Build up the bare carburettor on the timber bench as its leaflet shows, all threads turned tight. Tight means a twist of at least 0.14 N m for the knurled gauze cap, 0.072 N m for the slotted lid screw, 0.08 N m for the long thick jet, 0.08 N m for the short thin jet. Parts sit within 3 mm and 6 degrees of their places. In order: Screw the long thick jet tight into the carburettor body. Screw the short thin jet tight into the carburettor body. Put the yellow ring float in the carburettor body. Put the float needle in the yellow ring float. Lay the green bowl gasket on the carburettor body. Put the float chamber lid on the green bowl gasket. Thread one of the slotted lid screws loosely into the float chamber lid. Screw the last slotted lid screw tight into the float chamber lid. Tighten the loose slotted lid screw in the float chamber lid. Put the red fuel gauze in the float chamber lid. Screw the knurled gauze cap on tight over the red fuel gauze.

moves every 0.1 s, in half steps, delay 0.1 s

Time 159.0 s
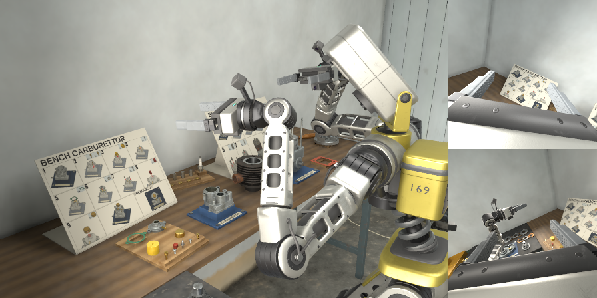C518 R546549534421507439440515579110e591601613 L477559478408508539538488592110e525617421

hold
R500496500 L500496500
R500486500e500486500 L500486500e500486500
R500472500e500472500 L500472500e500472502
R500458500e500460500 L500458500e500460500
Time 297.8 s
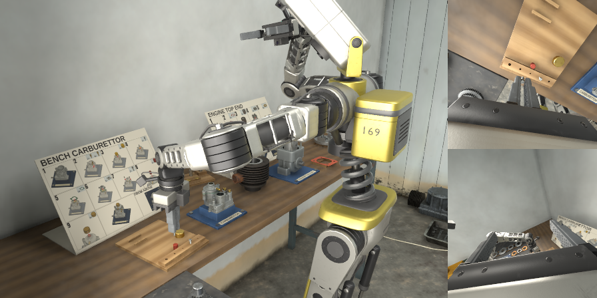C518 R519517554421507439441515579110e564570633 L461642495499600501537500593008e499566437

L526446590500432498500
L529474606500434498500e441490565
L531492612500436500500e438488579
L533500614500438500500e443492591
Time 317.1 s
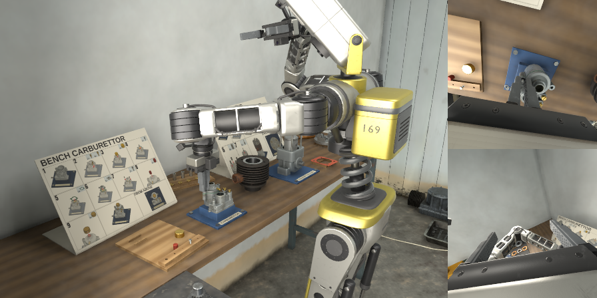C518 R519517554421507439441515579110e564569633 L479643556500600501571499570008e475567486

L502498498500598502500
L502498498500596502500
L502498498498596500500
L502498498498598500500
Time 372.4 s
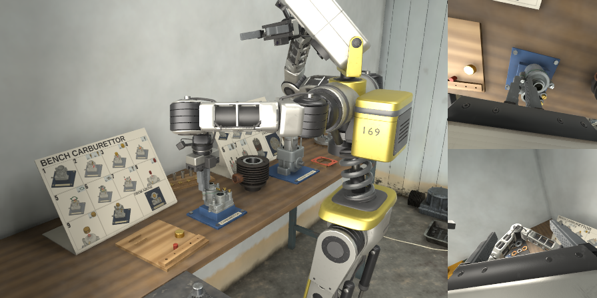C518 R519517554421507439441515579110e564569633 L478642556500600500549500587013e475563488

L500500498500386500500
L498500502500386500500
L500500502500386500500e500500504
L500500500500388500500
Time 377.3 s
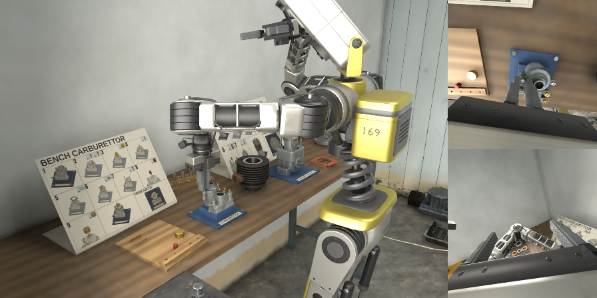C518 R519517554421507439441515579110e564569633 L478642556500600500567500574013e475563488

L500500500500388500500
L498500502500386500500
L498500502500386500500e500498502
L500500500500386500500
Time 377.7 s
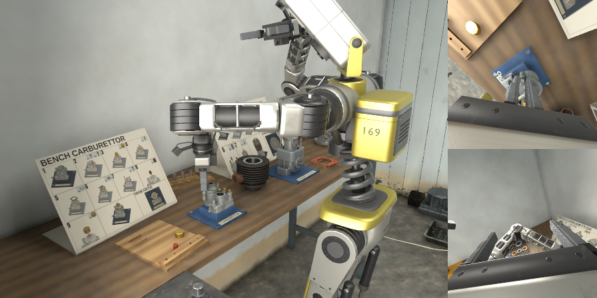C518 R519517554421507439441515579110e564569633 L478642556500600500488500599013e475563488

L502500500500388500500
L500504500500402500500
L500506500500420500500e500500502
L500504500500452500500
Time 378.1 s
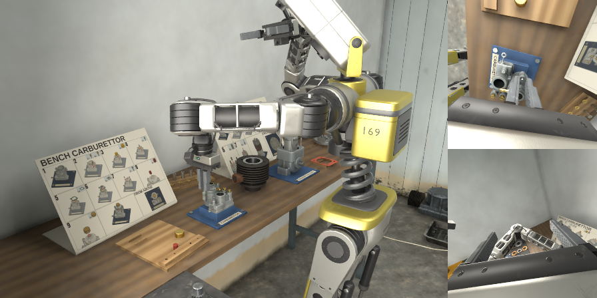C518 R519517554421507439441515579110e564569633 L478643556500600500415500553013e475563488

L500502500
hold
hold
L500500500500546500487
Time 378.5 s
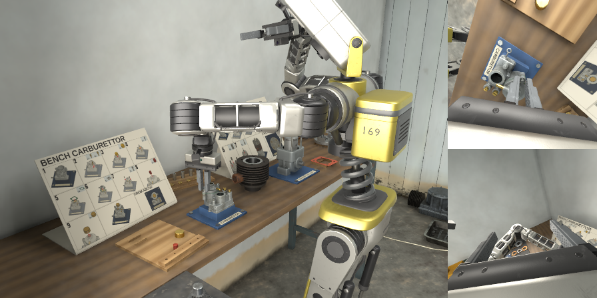C518 R519517554421507439441515579110e564569633 L478643556500600500409500541013e475563488

L500500500500590500500
L500500500500604500500
L500500500500606500500e500496504
L500500500500606500500
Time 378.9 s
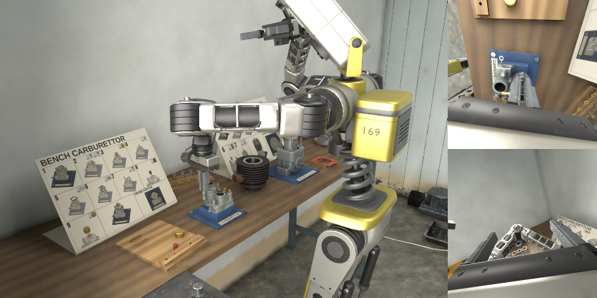C518 R519517554421507439441515579110e564569633 L479643556500600500450500587008e475563488

L500500500500606500500
L500500500500608500500
L500500500500608500500e500496504
L500500500500608500500
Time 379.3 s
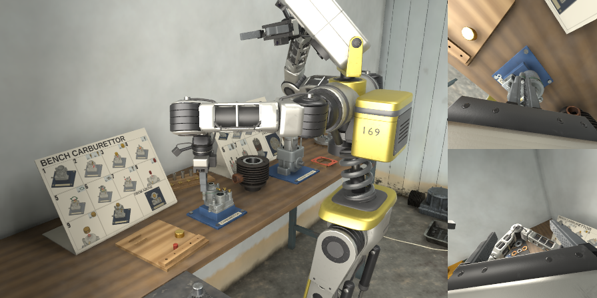C518 R519517554421507439441515579110e564569633 L478643556500600500519500598008e475563488

L500500500500608500500
L500500500500606500500
L500500498500606502500e500496504
L500500498500606502500
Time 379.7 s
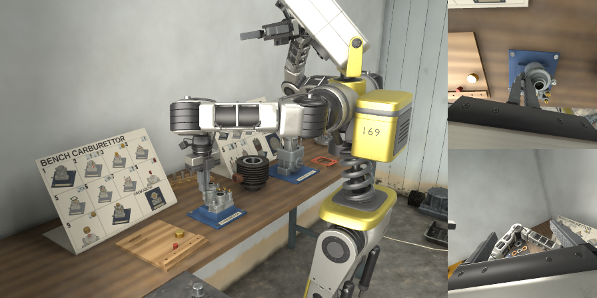C518 R519517554421507439441515579110e564569633 L478643556501600500584499554008e475563488

L500500498500608500500
L500500498500608500500
L500502498498606500500e500494502
L500502498498606500500
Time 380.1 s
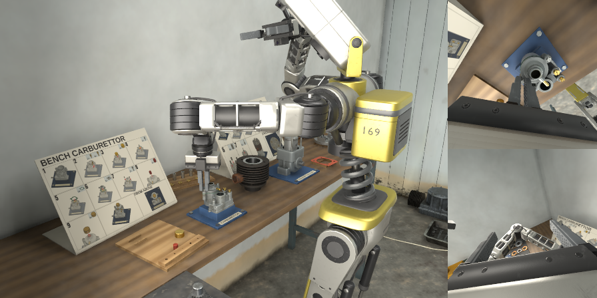C518 R519517554421507439441515579110e564569633 L479643556500600501597500476008e475563488

L498502498500606500500
L498502498500608500500
L498500498500600500500
L498500500500562502500e500492500
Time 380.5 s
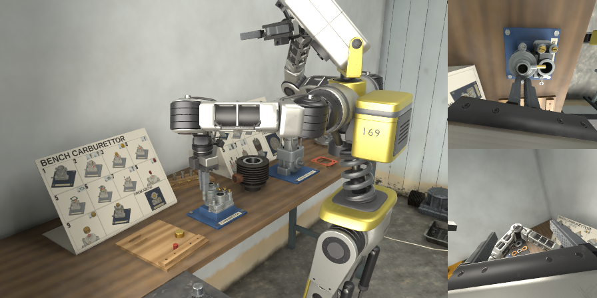C518 R520517554421507439441515579110e564569633 L479643556501600500541500409008e475563489

hold
L498500500500504500500
hold
hold
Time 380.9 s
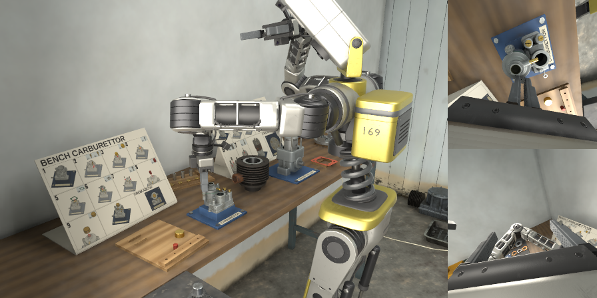C518 R520517554421507439441515579110e564569633 L479643556500600500524500403008e475562489

L498496500500466500510
L498494500500430500504
L498492500498406502500
L502496500498394500500
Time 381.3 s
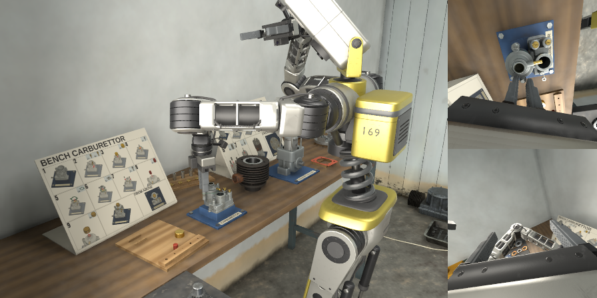C518 R519517554421507439441515579110e564569633 L478643556501600500548500412012e475562488

L502500500500388500500e500498502
L500502500500386500500
L500500500500388500500
L500500500500388500500
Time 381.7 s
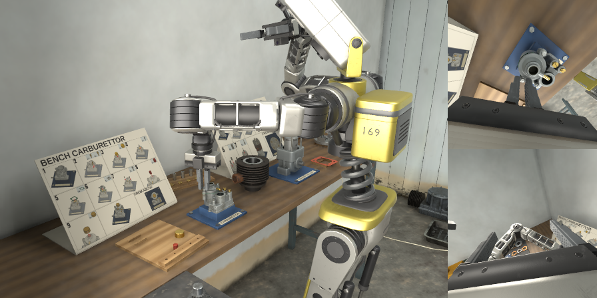C518 R519517554421507439441515579110e564569633 L478642556500600500599500487012e475562488

L500500500500386500500e500496502
L502500500500386500500
L500500502500386500500
L500502500500386500500
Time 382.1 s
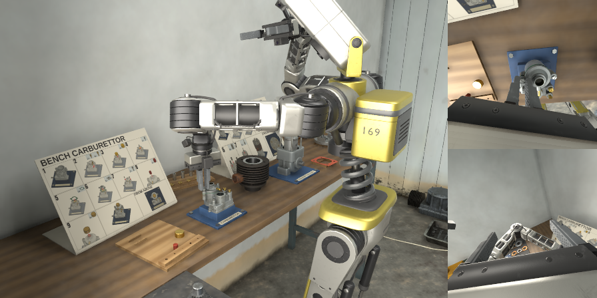C518 R519517554421507439441515579110e564569633 L479642556500600500581500558012e475562488

L500500500500386500500
L500500500498388500500e500494500
L500500500500388500500
L500500502500386500500
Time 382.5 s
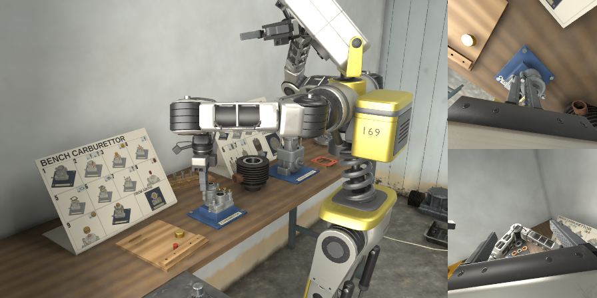C518 R519517554421507439441515579110e564569633 L479642556500600500509500600012e475562488

L500500500500386500500
L500500500500390500500e500498502
L500504500500402500500
L500506500500418500500
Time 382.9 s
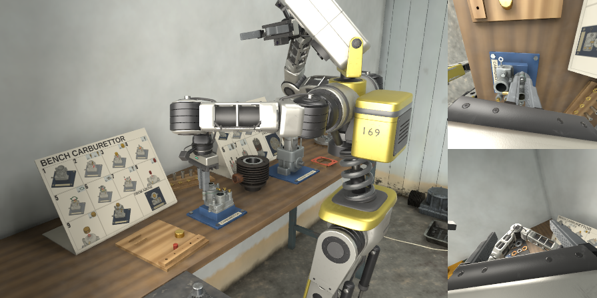C518 R519517554421507439441515579110e564569633 L479642556500600500425500566012e475562488

L500504500500452500500
hold
L500500500
hold
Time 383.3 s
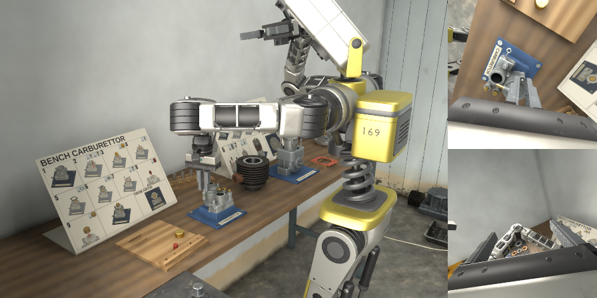C518 R519517554421507439441515579110e564569633 L479643556500600500409500541012e475563488

L500500500500508500488
L500500500500544500500
L500500500500584500500
L500500500500602500500e500496504
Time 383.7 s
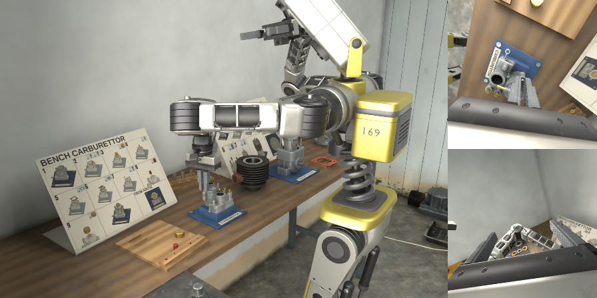C518 R519517554421507439441515579110e564569633 L479643556500600500421500561008e475563488

L500500500500606500500
L500500500500608500500
L500500500500608500500
L500500500500606500500e500496500
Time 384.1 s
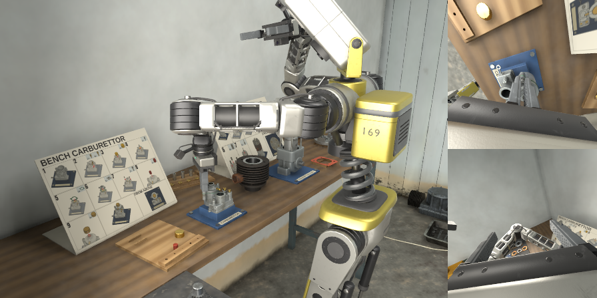C518 R519517554421507439441515579110e564569633 L479643556500600500479500598008e475563488

L500500500500606500500
L500500500500606500500
L500500500500606500500
L500500500500608500500e500494502
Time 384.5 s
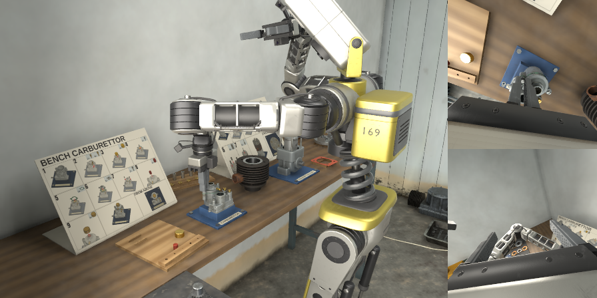C518 R519517554421507439441515579110e564569633 L479643556500600500556500583008e475563489

L500502500500608500500
L500502500500606500500
L500500500500606500500
L500502500500606498500
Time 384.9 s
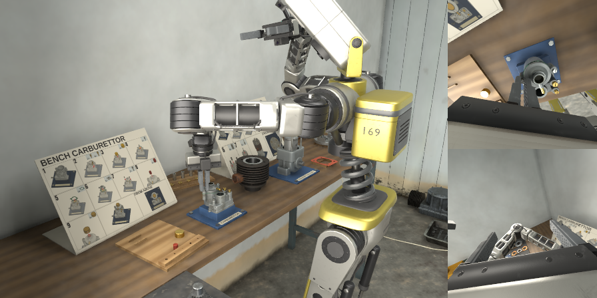C518 R520517554421507439441515579110e564569633 L479643556500600500600500506008e475562489

L500502500500606498500e500496502
L500502500500606500500
L500502500500608500500
L500502500500608500500
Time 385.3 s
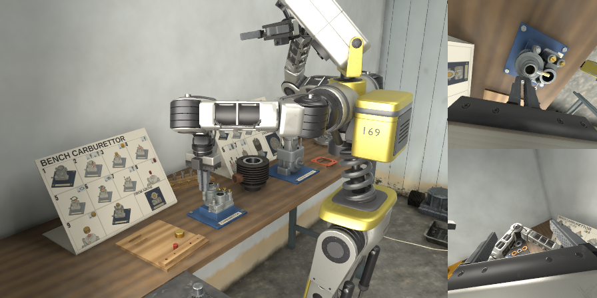C518 R520517554421507439441515579110e564569633 L479643556500600500580500440008e475562489

L500502500500598500500
L500502500500562500500
hold
hold
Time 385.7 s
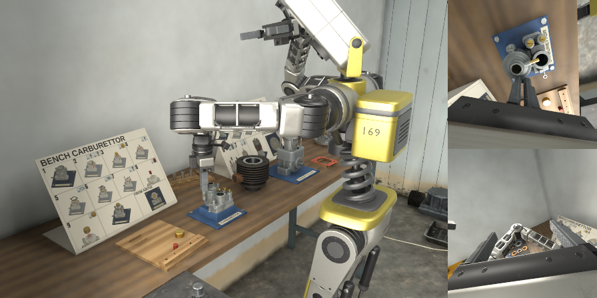C518 R520517554421507439441515579110e564569633 L479643556500600500525500403008e475562489

hold
L500498500500466500510e500494504
L500494500500432500505
L500494502500408500500
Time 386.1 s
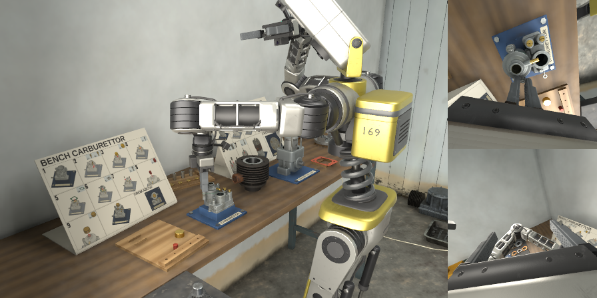C518 R519517554421507439441515579110e564569633 L479643556500600500534500406018e475562489

L498496500500394500500
L498500500500388500500e500498502
L500500500500386500500
L500500500500386500500
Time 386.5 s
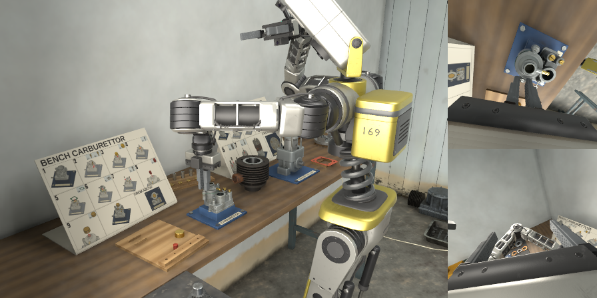C518 R519517554421507439441515579110e564569633 L478642556500600499589499455013e475562489

L500500500500386500500
L500500500500386502500e500498502
L500500500500388502500
L500500502500388500500
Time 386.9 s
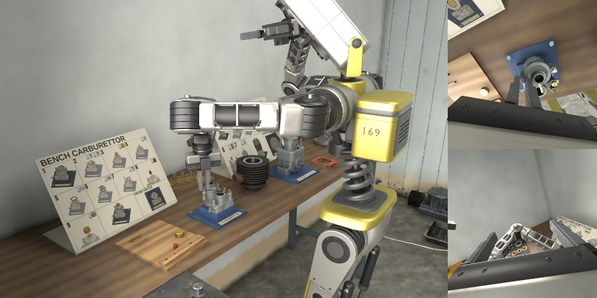C518 R519517554421507439441515579110e564569633 L479642556500600500587500549013e475562488

L500500500500386500500e500498502
L500500500500386500500
L500500500500386500500
L500500502500386500500
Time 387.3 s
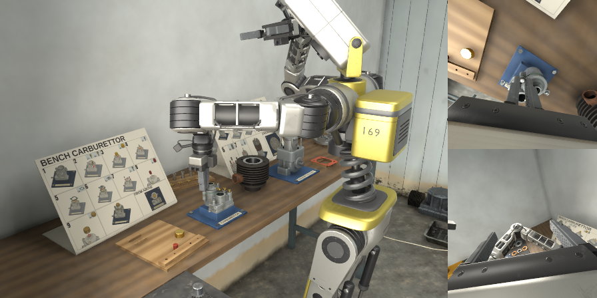C518 R519517554421507439441515579110e564569633 L479642556500600500531500595012e475562488

L500500502500388500500e500496502
L500500500500388500500
L500500500500388500500
L500504500500400500500
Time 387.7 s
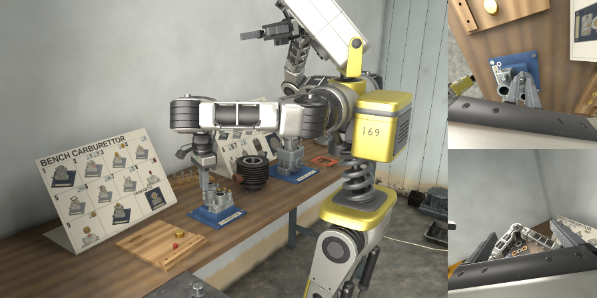C518 R519517554421507439441515579110e564569633 L479642556500600500448500586013e475562488

L500508500500420500500
L500506500500454500500
L500500500500484500500
hold
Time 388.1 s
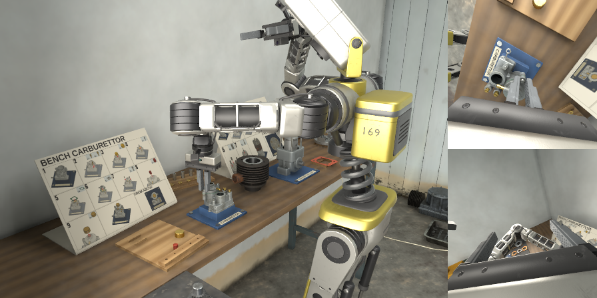C518 R519517554421507439441515579110e564569633 L479643556500600500410500543013e475563488

L500500500
L500500500500508500488
L500500500500546500500e500492504
L500500500500586500500
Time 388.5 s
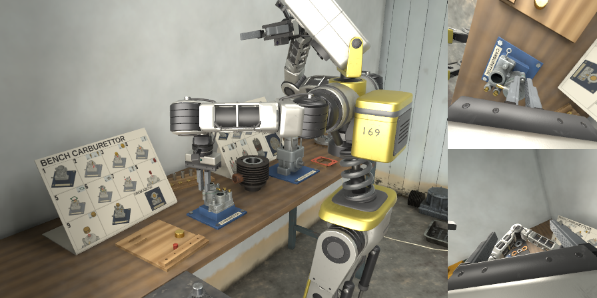C518 R519517554421507439441515579110e564569633 L479643556500600500412500548008e475562488

L500500500500602500500
L500500500500606500500
L500500500500606500500
L498500500500606500500e500494502
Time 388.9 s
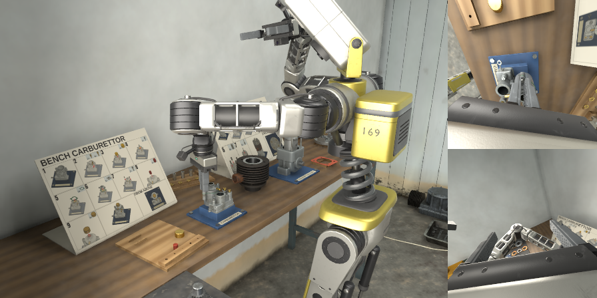C518 R519517554421507439441515579110e564569633 L479643556500600500461500592008e475563488

L500500500500606500500
L500502500500606500500
L500502500500608500500
L500502500500608500500
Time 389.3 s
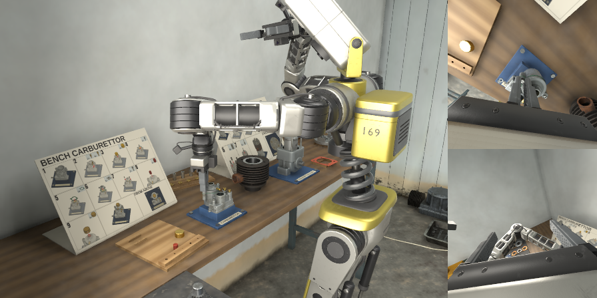C518 R519517554421507439441515579110e564569633 L479643556500600500539500592008e475562489

L500502500500606500500e500494502
L500502500500606500500
L500502500500608500500
L500502500500608500500
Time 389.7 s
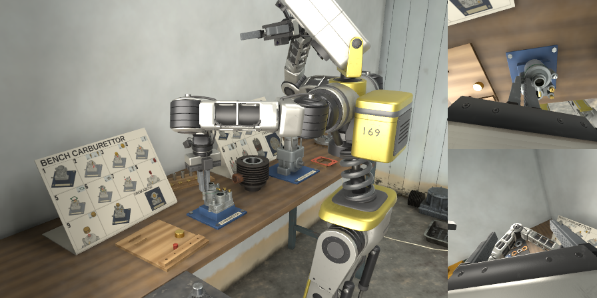C518 R520517554421507439441515579110e564569633 L479643556501600500593500536008e475562489

L500502500500608500500
L500502500500606502500e500494502
L500502500500606502500
L498502500500606500500
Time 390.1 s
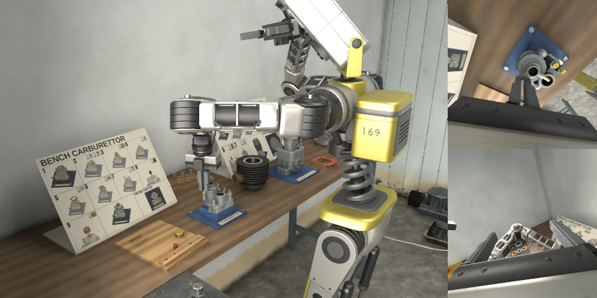C518 R520517554421507439441515579110e564569633 L479643556500600500590500457008e475562489

L498502500500606498500
L498502500500600500500
L498502500500562500500
L498502500500522500500
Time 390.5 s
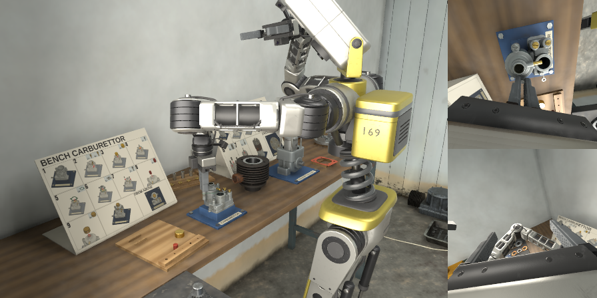C518 R520517554421507439441515579110e564569633 L479643556500600500533500406008e475562489

hold
hold
L498496500500466500510e500494504
L498494500500430502505
